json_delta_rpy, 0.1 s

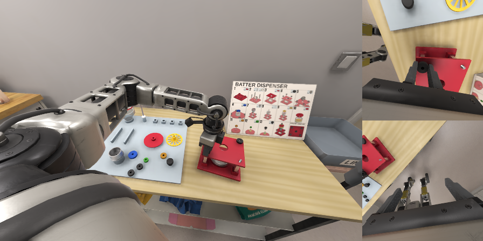R 365 -173 330, 0 0 -100, 0 -100 0, 110. L 417 164 121, 0 0 -100, 99 17 0, 25. Base. Head 39 39. Camera 106 54 531, 61 49 -63, 63 -78 0

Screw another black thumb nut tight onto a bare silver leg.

{"left": {"rotation": {"roll": 0.0, "pitch": 0.0, "yaw": -11.3}, "grip": 0.14}}
